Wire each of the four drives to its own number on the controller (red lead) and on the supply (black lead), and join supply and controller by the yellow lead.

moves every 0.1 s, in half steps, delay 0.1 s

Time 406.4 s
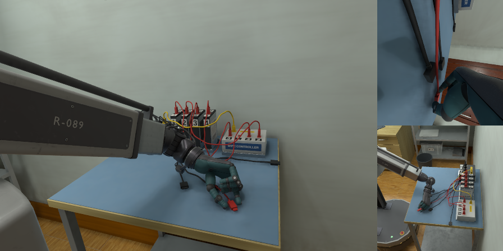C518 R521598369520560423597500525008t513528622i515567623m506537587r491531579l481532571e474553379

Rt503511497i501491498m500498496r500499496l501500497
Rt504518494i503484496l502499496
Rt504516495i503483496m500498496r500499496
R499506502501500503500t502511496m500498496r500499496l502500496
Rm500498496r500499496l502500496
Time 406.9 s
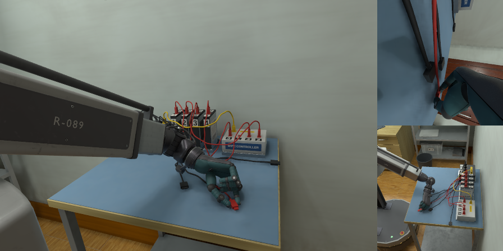C518 R521598369520560423597499525000t515538619i516564622m506534583r492530575l483531567e474553379

R499506502497500501500t502509497m500499496r500499496l501499496
R501506503499500502500t502509497i503484496m500499496r500499496l501499496
Rt502510497m500499496r500499496l500499496
R500506500m500499496r500499496
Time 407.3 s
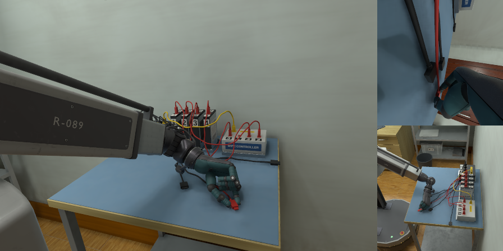C518 R521598369520560422597500525000t515538620i515564622m507533578r492529571l484530562e474554379

Rt502511496i503484496m500499496r500499496l500500498
Rm500499496r500500496
hold
Rt502511496i503483496m500500497r500500497l500501499
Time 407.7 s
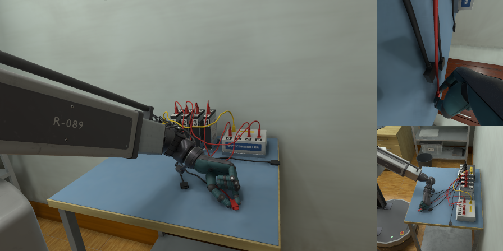C518 R521598369520560423597500525000t514538620i515564622m507532573r492528567l483530558e474553379

R499504502
R501496503t502512496i503482495m500501498r500500497
R502474501t503514495i503482495
R501448503502498501500t502513495i502485496l501500500
